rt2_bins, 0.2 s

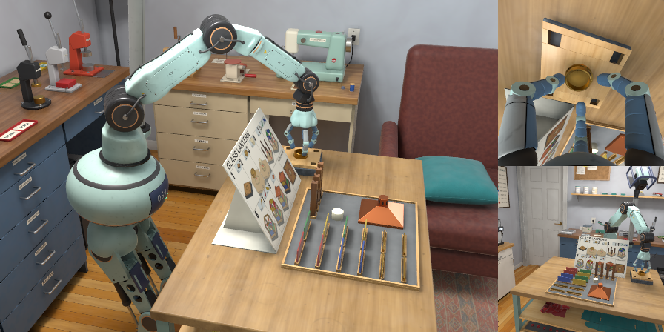R 517 291 940, 0 0 -100, 98 -21 0, 57, tips 0 -36 147, 31 18 146, -32 18 147. Base. Camera 742 -1400 1780, -21 85 -48, 97 24 0

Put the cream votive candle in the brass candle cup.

0 150 116 133 128 128 110 153 128 128 128 128 128 128 128 128 128 128 128 128
